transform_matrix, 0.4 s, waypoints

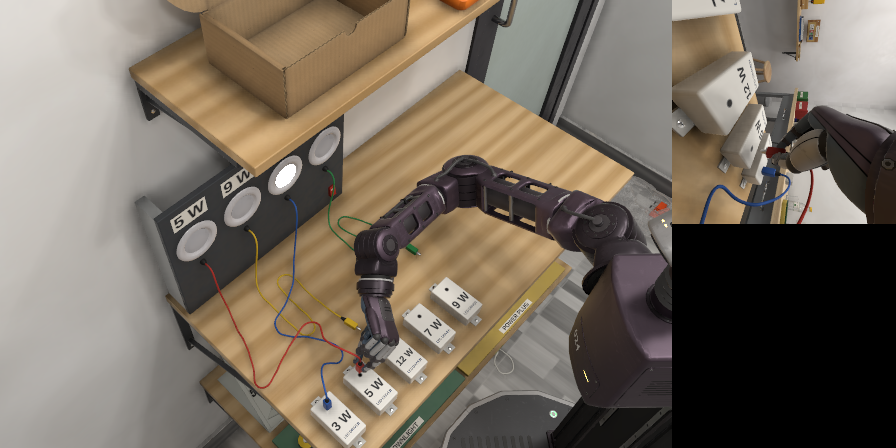R 470 -37 71, 53 54 -65, -60 78 15, 0, tips 12 31 105, 13 50 106, 5 38 53, -8 36 47, -18 34 43. Base. Camera 531 448 1132, -2 -59 -81, -100 2 1
matrix: -0.594 -0.604 0.531 0.470 -0.312 0.782 0.540 -0.037 -0.741 0.155 -0.653 0.071; gripper: 0.000; thumb: 0.012 0.031 0.105; index: 0.013 0.050 0.106; middle: 0.005 0.038 0.053; ring: -0.008 0.036 0.047; little: -0.018 0.034 0.043
base: 0.000 0.000 0.000

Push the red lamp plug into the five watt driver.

matrix: -0.584 -0.612 0.533 0.468 -0.319 0.777 0.543 -0.036 -0.747 0.147 -0.649 0.066; thumb: 0.015 0.055 0.095; index: 0.017 0.028 0.097; ring: -0.008 0.034 0.049; little: -0.018 0.033 0.043
